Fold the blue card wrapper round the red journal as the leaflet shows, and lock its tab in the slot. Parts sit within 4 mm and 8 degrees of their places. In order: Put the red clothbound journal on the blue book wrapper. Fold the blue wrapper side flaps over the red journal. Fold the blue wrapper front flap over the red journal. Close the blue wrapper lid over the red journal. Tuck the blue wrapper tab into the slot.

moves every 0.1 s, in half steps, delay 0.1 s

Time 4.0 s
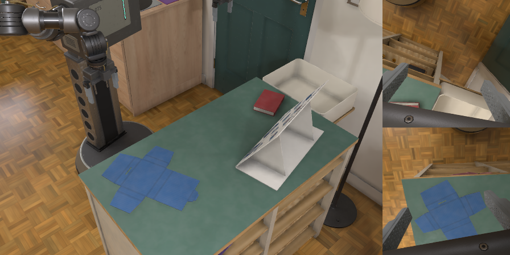C543 R415730541500600500565500576110e356648532 L537732700500600500565500576110e506641751

hold
B503500496
B510500485
B520499470
R502504494 L504502492 B529499456
R501506490 L505502488 B537498446
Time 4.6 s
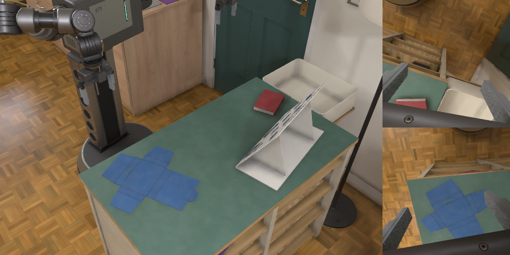C543 R411729536500600500569500572110e352648530 L542732688500600499569500572110e512641742

B544498436
L498498496 B548497429
L498498498 B550497427
B549497428
B546497432
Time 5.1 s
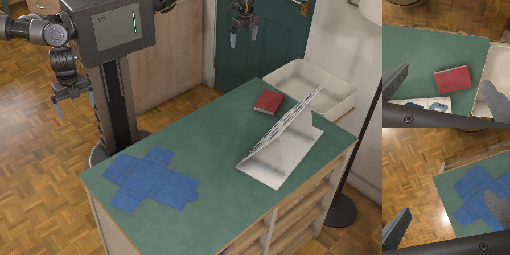C543 R393730514500600500585500553110e334648525 L557732628500600500585500553110e541641692

B542497438
B535498449
B526499463
B516499476
R502496508 L499498510 B507499489
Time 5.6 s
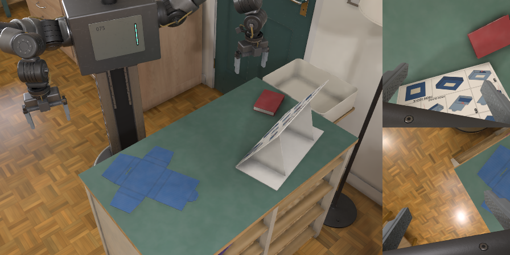C543 R374730501500600501594500535110e318648523 L558732581500600501593500536110e555641643

R504496506 L501498512
R502496504
hold
hold
L498500496
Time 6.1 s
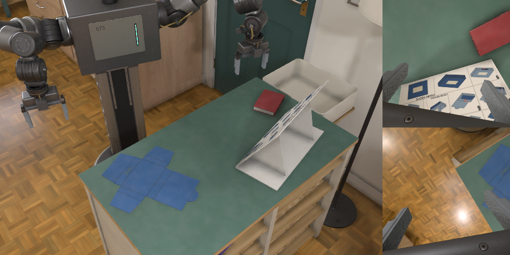C543 R374729502500600500594500534110e317648523 L558732581500600500594500535110e556641640

hold
hold
hold
hold
hold
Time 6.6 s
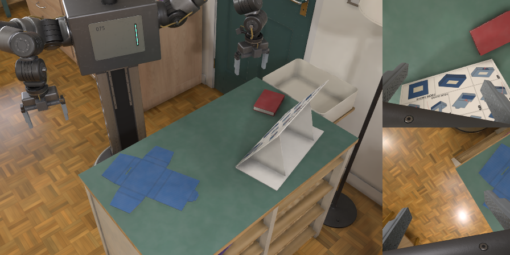C543 R374730502500600500594500534110e317648523 L558732581500600500594500535110e556641640

L500472500 B500500500
L500450500
L498460500
L498486502
hold
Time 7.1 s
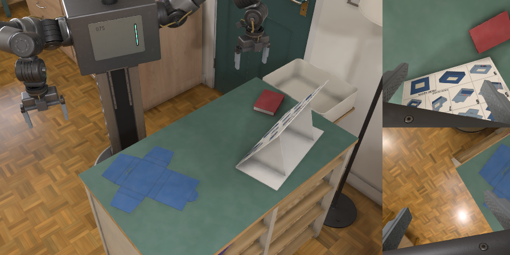C543 R373730502500600500594500534110e317648523 L558725580500600500594500535110e554638641

hold
hold
hold
L500498502
L510498505498506498500
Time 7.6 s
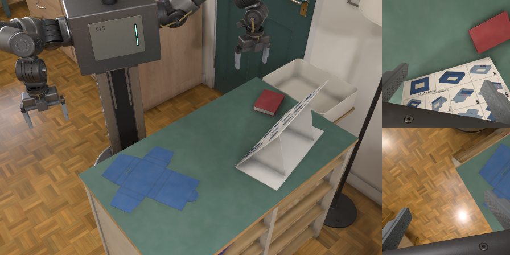C543 R374730502500600500594500534110e317648523 L558725581500600500594500535110e554638641

L525496513496514492500
L543494524495522488500e494494534
L556492535493530484500e491494548
L568490544493538478500e491498560
L573492554495544474500e490502568
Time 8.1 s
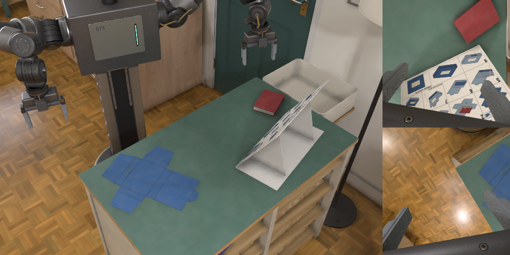C543 R374730502500600500594500534110e317648523 L568723586509599494598492516110e553637648

L575494560500546472500e488506571
L573496564504546472500e488510569
L565500564506546472500e490514568
L555504561507542474500
L545508555509536476500
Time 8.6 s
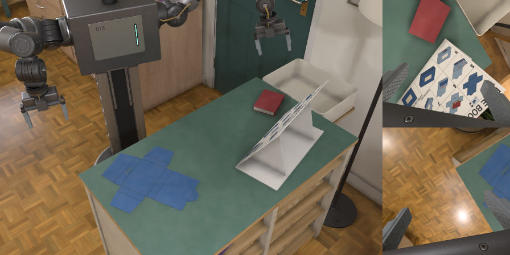C543 R374730502500600500594500534110e317648523 L587723602529595487591468475110e550639667

L536508544509528482500
L524506531507520486500
L513504517504512492500
hold
hold
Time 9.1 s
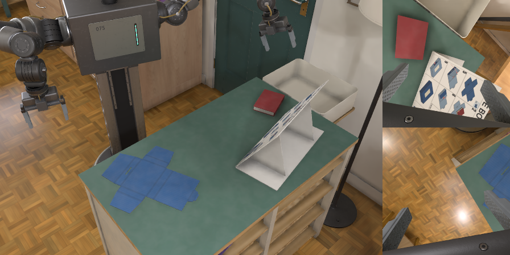C543 R374730502500600500594500534110e317648523 L594724611538591485580460455110e549643677

hold
R523520489500490500460 L498530500502500502500
R545542476500478500460 L498564502504500506500
R566560466500456500460 L500600500505500514500
R578568460500434500460 L498620500507500520500
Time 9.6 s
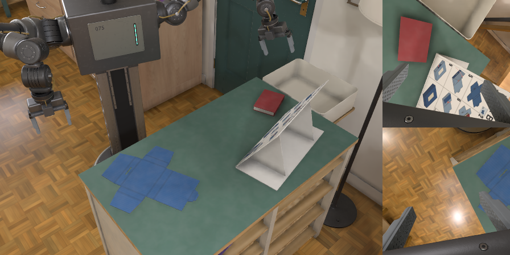C543 R379735499500600500589500545089e322649520 L593733611535593487581463455110e552647676

R576566462500424500500e584526461 L496628502511498525500
R568562466500420500500e580524468 L492628502510498529500
R560556467498420498500e574524474 L490628503510500529500
R556552469498422498500 L492624504511500527500
R547542475498436498500e549534479 L494602504509500521500
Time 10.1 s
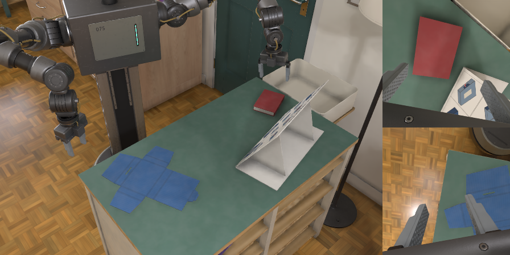C543 R398752489500600500539500592056e343657510 L592767612512599496587488453110e565668667

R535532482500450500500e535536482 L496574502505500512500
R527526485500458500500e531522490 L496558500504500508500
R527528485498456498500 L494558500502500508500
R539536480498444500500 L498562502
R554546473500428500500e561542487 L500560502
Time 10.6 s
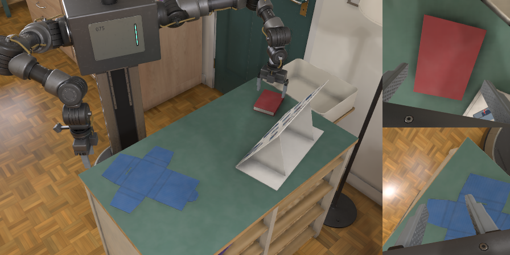C543 R407761484500600500493500600056e355664506 L590787612500600500588500453110e571689663

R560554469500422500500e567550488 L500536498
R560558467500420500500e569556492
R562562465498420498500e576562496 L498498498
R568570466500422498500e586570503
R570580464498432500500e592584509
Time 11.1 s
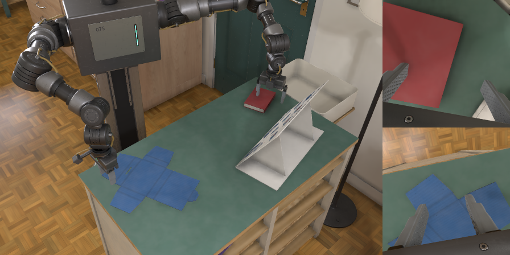C543 R424776476500600501429500570056e374677503 L590793612500600500588500453110e572690659

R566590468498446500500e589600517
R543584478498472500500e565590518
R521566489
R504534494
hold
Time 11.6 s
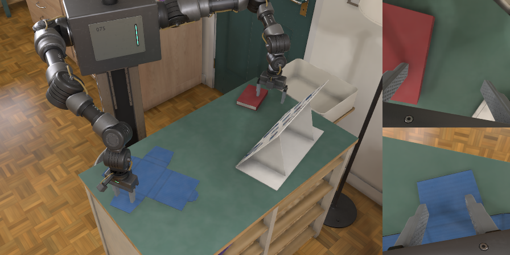C543 R436796470499600500410499545056e393699507 L591793612500600500588500453110e572690659

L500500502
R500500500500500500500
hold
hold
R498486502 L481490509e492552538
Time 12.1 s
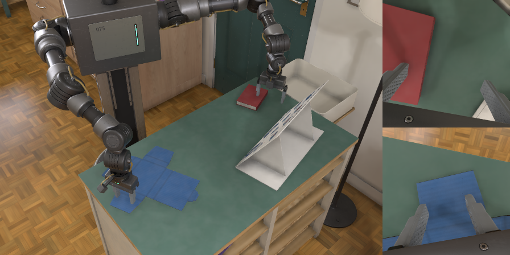C543 R436797470500600500411500545056e394700508 L591793612500600500588500453110e572690659

R496470504 L465482518e482610569
R496468506 L455482526500502500500e476604565
R498492506 L452484533e479550549
R498518500 L448486531e486504537
R498530498 L446488529e486490539
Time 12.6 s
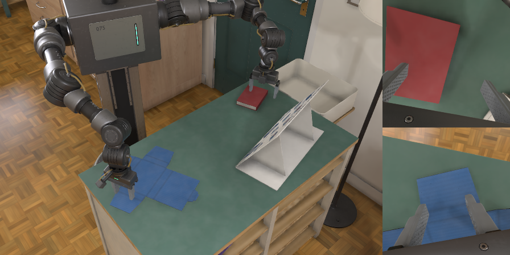C543 R435792471500600500411500545056e392696507 L582790617500600500588500452110e567708672

R500522500 L453502525e488496529
L465528522500502502500
R502500500 L479532513
L492518506
hold
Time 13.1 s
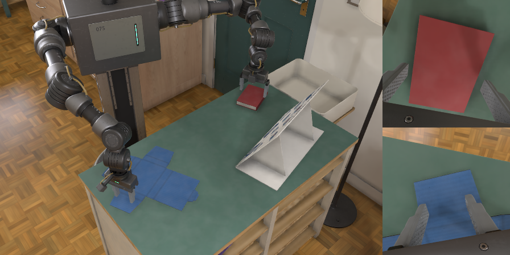C543 R435797470500600500411500545056e393699507 L572793623500600500587500451110e565708679

hold
L498502500
L500520500
L500538498e502508492
L500540498
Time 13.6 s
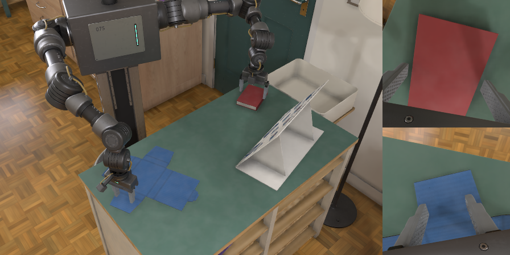C543 R435797470500600500411500545056e393700507 L571796623500600500587500451110e565707679

L500530498
L500516502
hold
hold
hold
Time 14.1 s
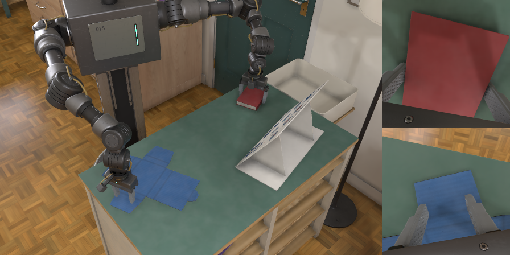C543 R435797470500600500411500545056e393700507 L572802623500600500587500451110e565708677

L500500500500500498460
L500500500500500498460
L498500500500500500460
L498500500500500500460
L500500500500500500490
L500500500500500500490
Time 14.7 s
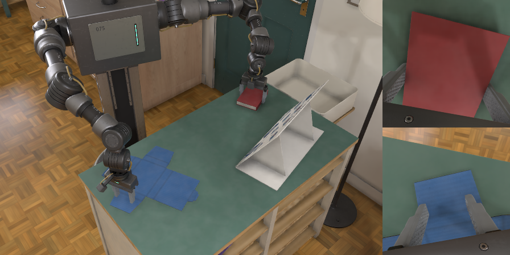C543 R435797470500600500411500545056e393700507 L572802623500600500587500451105e565708677

L500500500500500500490
hold
L500498500
L498488498
L498474498
L490456493
L481442485
R498500500 L471440474
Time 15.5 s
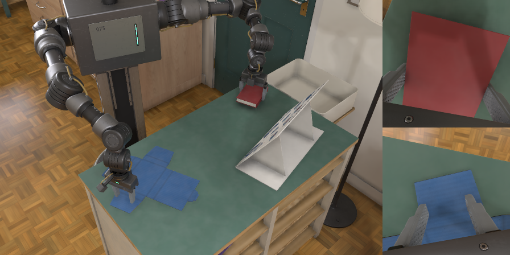C543 R435797470499600500411500545056e393700507 L570795622500600500587500451105e565709678

L466444468e515468473
L466458470
L469472476
L481486487
hold
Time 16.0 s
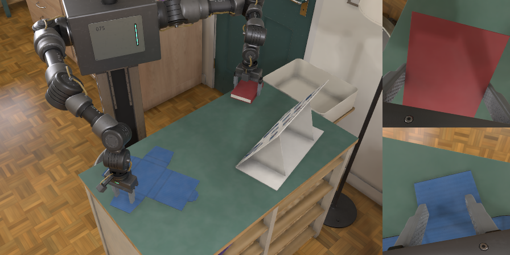C543 R435797470500600500411500545056e393699507 L562784615501600501587500451105e568703672

hold
hold
hold
L500498498
hold
hold
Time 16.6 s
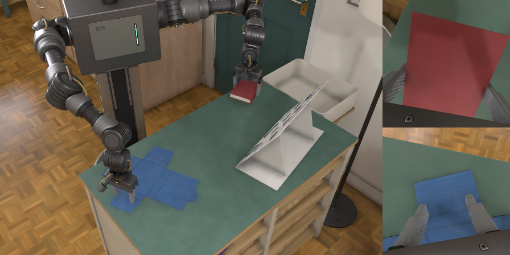C543 R435797470500600500411500545056e393699507 L562784614500600500587500451105e568702672

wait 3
L498498498
hold
L496498496498502502500
L496498496
L496498494500502500500e500504492
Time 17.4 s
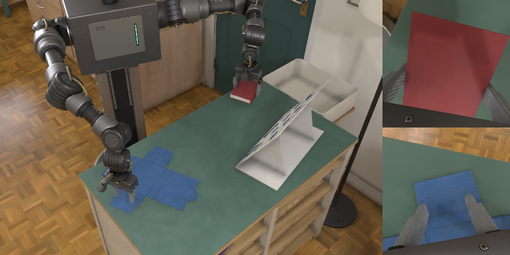C543 R435797470500600500411500545056e393699507 L562784614500600500587500451105e568702671

L494498494
L494498492500502500500
L492498492
L492498492498502500500e500502492
L492496492498502500500e498508496
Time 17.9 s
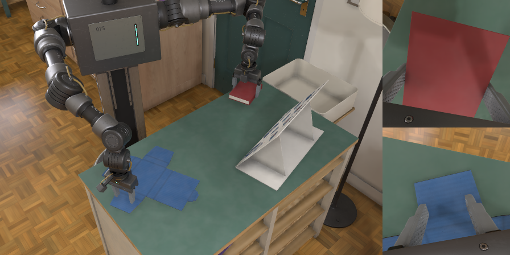C543 R435797470500600500411500545056e393700507 L561784612500600500586500449105e569701669

L495496490498502502500e500506494
L495496490500504502500e503492490
L494496492500504500500e503492490
L495494490e500492492
L495494490498502500500e500494494
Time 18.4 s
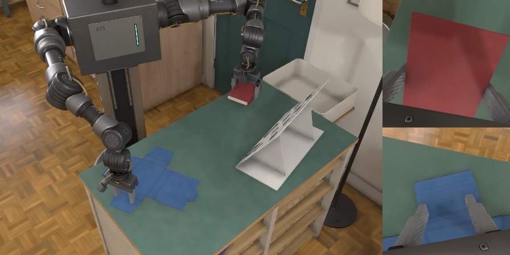C543 R435797470499600500411500545056e393700507 L559784609499600499585500447105e570701667

L494494492e500492494
Re502500500 L494494494500502502500e502502496
Re500500500 L494492492500502502500e500510496
L497490490498502502500e502496496
Re500502500 L498490492498502500500e502484496
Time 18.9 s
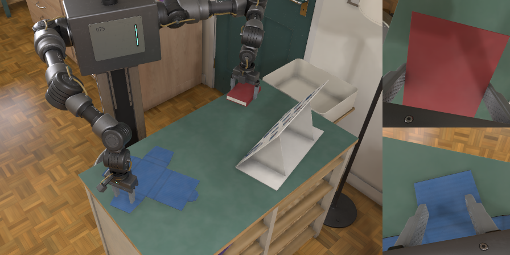C543 R435797470499600500411500545056e393700507 L558783607498600498584501446105e570701666

L498492496498502500500e502484498
L498488494
L498490500
Re498502500 L500490498498500502500e500482500
Re498500500 L500492500e500480504
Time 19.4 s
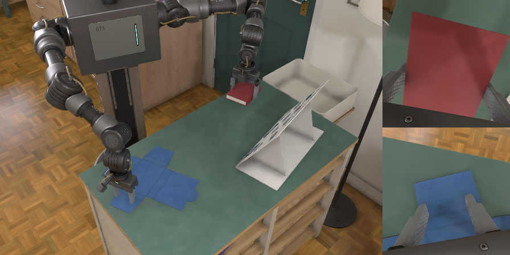C543 R435797470500600500411500545056e393700507 L558781606498600496583500445105e570699665

L500490502e500486506
Re502502500 L502490502e497490510
L502490504498498502500e498490508
Re502500500 L500492504e497494510
Re502500500 L498494504498498500500e497498510
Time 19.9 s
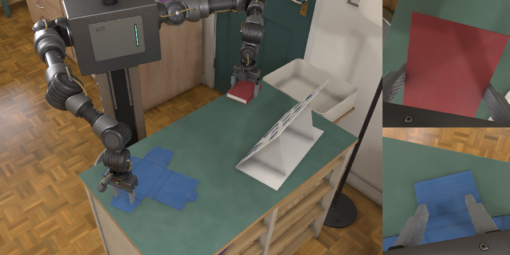C543 R435797470500600500411500545056e393700507 L558779606497600495583500445105e570695667

L498494504498498500500e498498508
Re500500500 L498494506e498500508
Re502500500 L498494506500496502500e498502508
L498496504e498500506
Re502500500 L498498504498498500500e498502508
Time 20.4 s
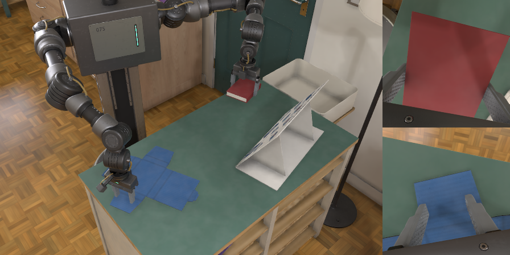C543 R435797470499600500411499545056e393700507 L558778608496600494585501447105e569695669

L496498504498498500500e498504508
Re502500500 L496496502e498506508
L494498504500498502500e498504504
Re502500500 L494498502e498506506
Re502500500 L492502504500496500500e498508506
